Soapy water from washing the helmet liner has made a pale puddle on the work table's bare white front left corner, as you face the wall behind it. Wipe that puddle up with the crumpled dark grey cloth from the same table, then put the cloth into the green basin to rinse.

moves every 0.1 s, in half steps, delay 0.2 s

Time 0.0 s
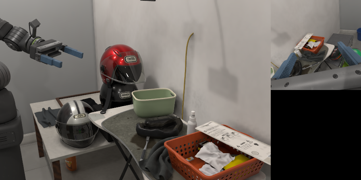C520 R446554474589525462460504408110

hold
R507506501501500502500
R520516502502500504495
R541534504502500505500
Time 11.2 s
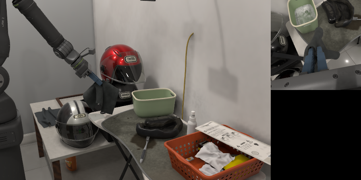C520 R454606562566574513520500402009

R457578541501488502500
R474588525
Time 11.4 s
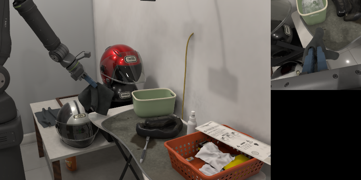C520 R448613569564575517527499404009

R484594514
R491592508
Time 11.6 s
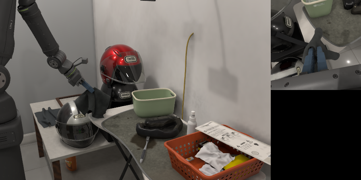C520 R445622572564575519529500404009

R493586505
R497568503
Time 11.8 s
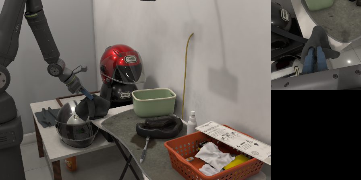C520 R443633573564575519529500404009

R498552501
R500538500
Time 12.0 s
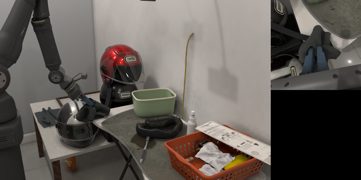C520 R443640573564575519529500404009

R500532500
R500518500
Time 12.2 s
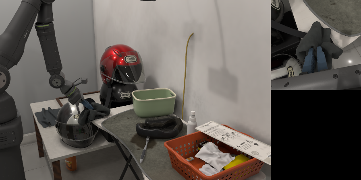C520 R443645573564575519529500404009

hold
hold
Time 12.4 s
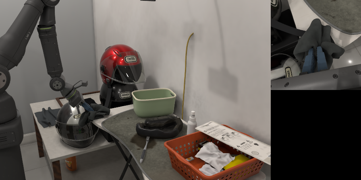C520 R443647573564575519529500404009

R500504500
hold
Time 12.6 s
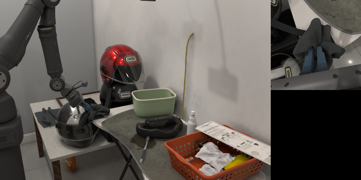C520 R443647573564575519529500404009

hold
hold
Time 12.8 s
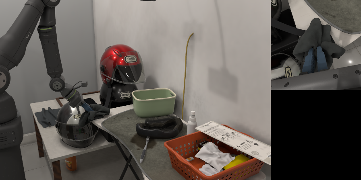C520 R443647573564575519529500404009

hold
hold
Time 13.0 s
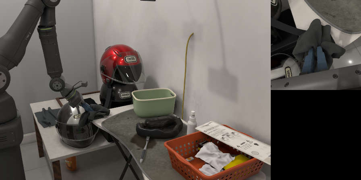C520 R443647573564575519529500404009

hold
R502502499
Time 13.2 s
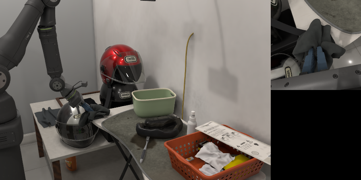C520 R443647573564575519529500404009

R505502491
R511502480
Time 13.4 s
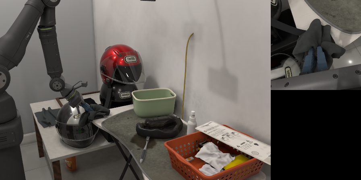C520 R443647573564575519529500404009

R516504471
R517504469
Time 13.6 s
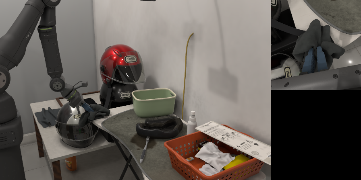C520 R444647571564575520529500404009

R516502467
R516502467
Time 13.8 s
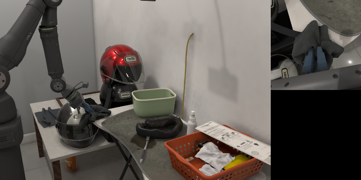C520 R446647568564575520529500404009

R521504467
R524504474
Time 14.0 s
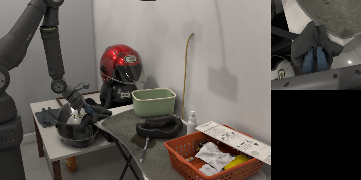C520 R447647565564575520529500404009

R526502491
R529502507
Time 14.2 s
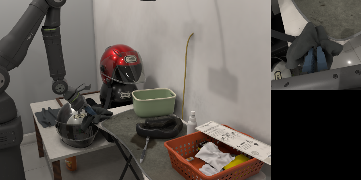C520 R449647562564575520529500404009

R528504518
R524502525
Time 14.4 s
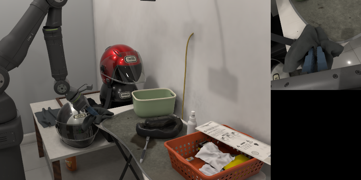C520 R452647563564575519529500404009

R510502528
R493502529
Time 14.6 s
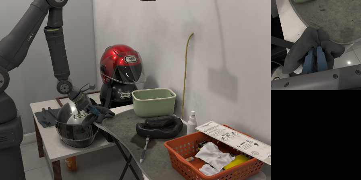C520 R455647565564575519529500404009

R478502525
R471502519
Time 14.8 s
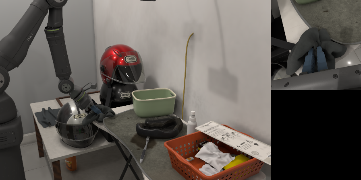C520 R454647568564575519529500404009

R467502510
R469502503
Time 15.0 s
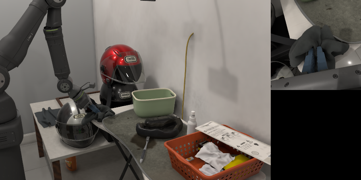C520 R451647570564575519529500404009

R483502490
R500502476
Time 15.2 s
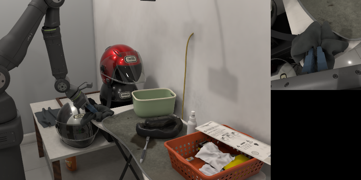C520 R448647571564575519529500404009

R511502471
R518502470
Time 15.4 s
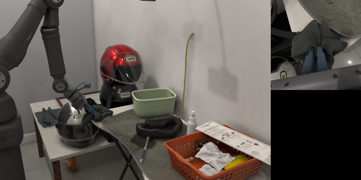C520 R447648568564575519529500404009

R523502483
R529502496
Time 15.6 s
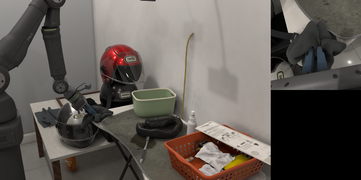C520 R449648565564575519529500404009

R528502510
R527502517
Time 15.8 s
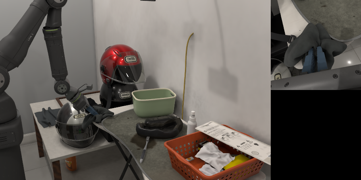C520 R452648565563575519529500404009

R517502514
R510502507
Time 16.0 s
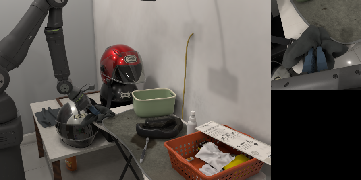C520 R454648566563575519529500404009

hold
hold
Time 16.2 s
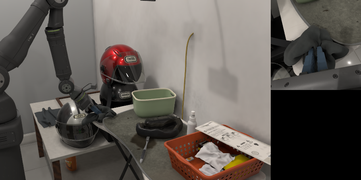C520 R455648567564575519529500404009

hold
hold
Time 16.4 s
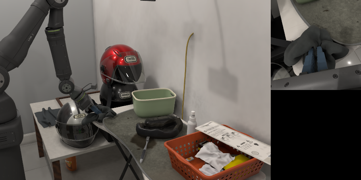C520 R455648567564575519529500404009

R504484500
R509466500
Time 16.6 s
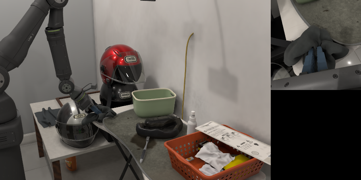C520 R455648567564575519529500404009

R513440499500500500500
R514416498499502498500
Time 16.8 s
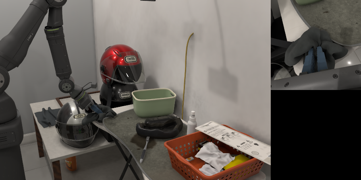C520 R456644567563575519529500404009

R515398495501502497500
R518394496501502497500
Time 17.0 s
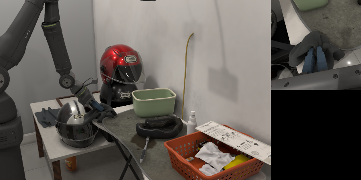C520 R457636566564575518528500404009

R523390497501502497500
R528392499
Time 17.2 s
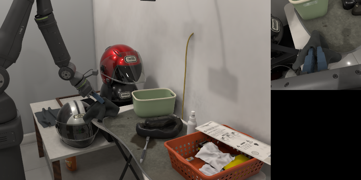C520 R459625566565574518527500404009

R538398501501502497500
R550404504501504497500
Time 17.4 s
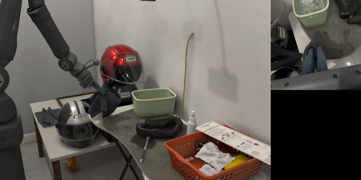C520 R462613566565574518526500404009

R567418508499504498500
R582430512499502498500
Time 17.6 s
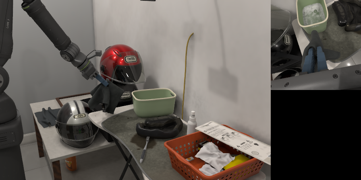C520 R467602566566573517525500403009

R594448516501502497500
R599464518501504497500
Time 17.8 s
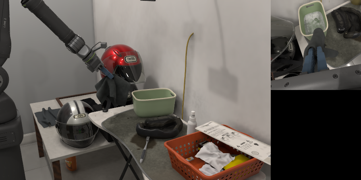C520 R476595567567572516524500403009

R607478521
R605490522501502497500
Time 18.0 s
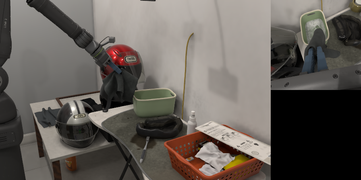C520 R487591569568572516523500403009

R608496523500502496500
R605496522500502496500
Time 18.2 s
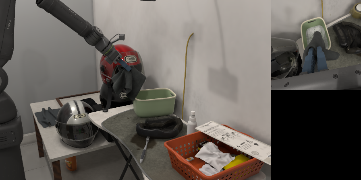C520 R498589571568572515522500402009

R598498520501502497500
R593498518501502497500
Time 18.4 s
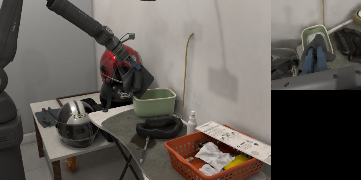C520 R510589574569571515521500402009

R572498514499502498500
R548498510
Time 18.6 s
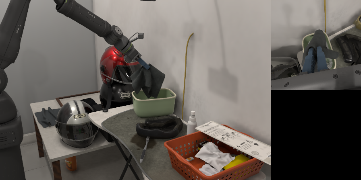C520 R520589576570570514520500402009

R524498505
hold
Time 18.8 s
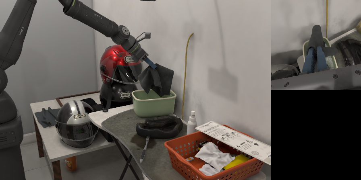C520 R525589577570570514520500402009

hold
hold
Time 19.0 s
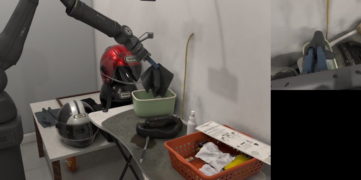C520 R526589577570570514520500402009

R498500501502502499500
hold
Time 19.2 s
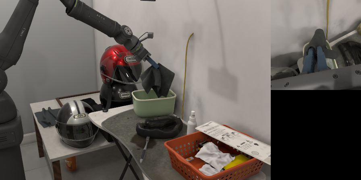C520 R526589577570570514520500402009

R500500500500500500500
hold
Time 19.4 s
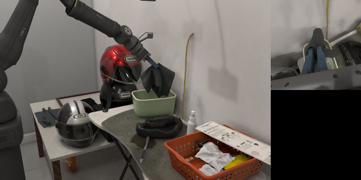C520 R526589577570570514519500402009

hold
hold
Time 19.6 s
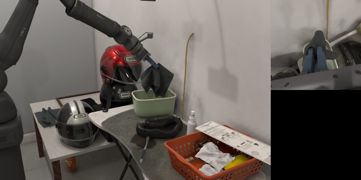C520 R526589577570570514519500402009

hold
hold
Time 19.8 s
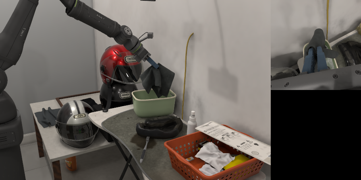C520 R526589577570570514519500402009

hold
hold
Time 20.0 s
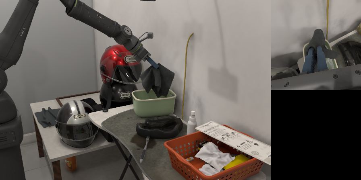C520 R526589577570570514519500402009

hold
hold
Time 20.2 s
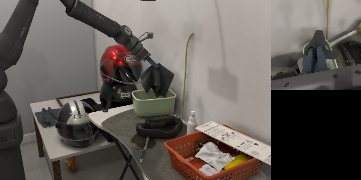C520 R526589577570570514519500402009

hold
hold
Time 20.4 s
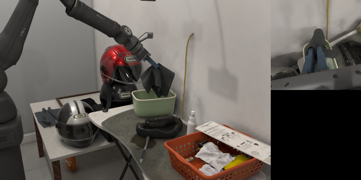C520 R526589577570570514519500402009

hold
hold
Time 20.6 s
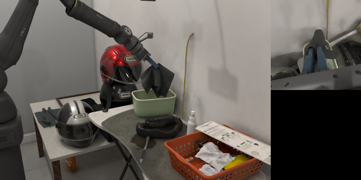C520 R526589577570570514519500402009

hold
hold
